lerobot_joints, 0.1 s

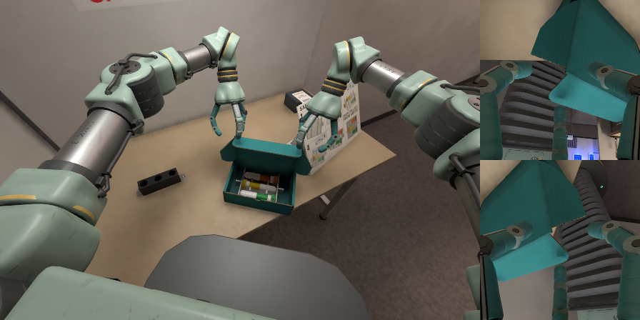R joints 90 17 -88 53 -114 130 -29, 551 -107 253, -40 19 -89, -86 -41 30, 73, tips 0 -45 146, 39 23 147, -38 22 147. L joints 91 16 -92 47 -115 133 -41, 561 128 252, -42 -16 -89, 83 -46 -31, 74, tips 0 45 146, 39 -22 147, -39 -23 147. Torso joints 434. Base. Camera 104 15 666, 63 12 -77, 19 -98 0
{"right_j1.pos": 90.0, "right_j2.pos": 16.9, "right_j3.pos": -88.0, "right_j4.pos": 53.4, "right_j5.pos": -114.4, "right_j6.pos": 130.0, "right_j7.pos": -29.4, "right_grip.pos": 52, "right_thumb_x.pos": 0.0, "right_thumb_y.pos": -44.8, "right_thumb_z.pos": 146.3, "right_index_x.pos": 38.6, "right_index_y.pos": 22.6, "right_index_z.pos": 146.7, "right_middle_x.pos": -38.4, "right_middle_y.pos": 22.5, "right_middle_z.pos": 146.9, "left_j1.pos": 91.5, "left_j2.pos": 15.6, "left_j3.pos": -92.3, "left_j4.pos": 47.3, "left_j5.pos": -115.1, "left_j6.pos": 133.0, "left_j7.pos": -40.5, "left_grip.pos": 52, "left_thumb_x.pos": 0.0, "left_thumb_y.pos": 45.3, "left_thumb_z.pos": 146.3, "left_index_x.pos": 39.1, "left_index_y.pos": -22.5, "left_index_z.pos": 146.7, "left_middle_x.pos": -38.9, "left_middle_y.pos": -22.6, "left_middle_z.pos": 146.8, "t1.pos": 434.5, "forward.pos": 0.0, "left.pos": 0.0, "turn_left.pos": 0.0}

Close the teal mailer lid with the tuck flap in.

{"right_j1.pos": 88.4, "right_j2.pos": 17.5, "right_j3.pos": -87.0, "right_j4.pos": 55.6, "right_j5.pos": -114.5, "right_j6.pos": 128.3, "right_j7.pos": -27.0, "right_grip.pos": 52, "right_thumb_x.pos": 0.0, "right_thumb_y.pos": -44.7, "right_thumb_z.pos": 146.5, "right_index_x.pos": 38.7, "right_index_y.pos": 22.9, "right_index_z.pos": 146.8, "right_middle_x.pos": -38.6, "right_middle_y.pos": 22.8, "right_middle_z.pos": 146.9, "left_j1.pos": 90.0, "left_j2.pos": 16.7, "left_j3.pos": -91.0, "left_j4.pos": 50.1, "left_j5.pos": -115.1, "left_j6.pos": 131.2, "left_j7.pos": -37.7, "left_grip.pos": 53, "left_thumb_x.pos": 0.0, "left_thumb_y.pos": 45.4, "left_thumb_z.pos": 146.3, "left_index_x.pos": 39.3, "left_index_y.pos": -22.7, "left_index_z.pos": 146.7, "left_middle_x.pos": -39.2, "left_middle_y.pos": -22.8, "left_middle_z.pos": 146.8, "t1.pos": 434.4, "forward.pos": 0.0, "left.pos": -0.1, "turn_left.pos": 0.0}
